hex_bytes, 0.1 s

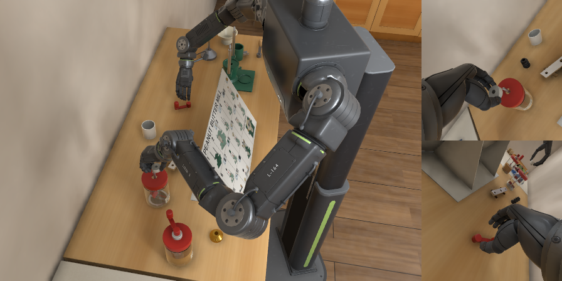R -90 1101 1243, 0 100 0, -11 0 -99, 42, tips 13 12 104, 18 67 105, 3 67 105, -10 68 102, -23 69 92. L -167 968 753, 1 100 0, 89 -1 -45, 22, tips 13 -22 104, 18 -57 105, 4 -57 105, -10 -51 102, -23 -52 92. Base. Camera 1972, 0 75 66, 100 0 0

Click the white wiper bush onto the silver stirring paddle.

8008008008008008007AF8008008008008008008008008008008008008008008008067F27FA800800800E9A800800800800800800800800800800800800800800800800800800
